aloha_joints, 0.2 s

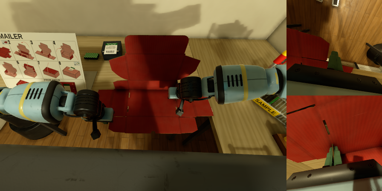R joints 111 34 -117 109 -131 62 -89, 522 -153 818, 44 0 -90, -1 100 0, 2. L joints 95 48 -102 126 -122 77 -96, 378 188 802, 12 0 -99, 0 100 0, 0. Torso joints 434. Base. Head 2 56. Camera 168 3 1334, 57 2 -82, 4 -100 0
[1.663, 0.832, -1.773, 2.194, -2.129, 1.342, -1.682, 0.00, 1.942, 0.589, -2.042, 1.897, -2.290, 1.076, -1.548, 0.02, 0.434, 0.000, 0.000, 0.000, 0.039, 0.971]

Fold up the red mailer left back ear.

[1.660, 0.775, -1.762, 2.177, -2.124, 1.365, -1.650, 0.00, 1.942, 0.611, -2.053, 1.894, -2.287, 1.055, -1.578, 0.00, 0.434, 0.000, 0.000, 0.000, 0.039, 0.971]
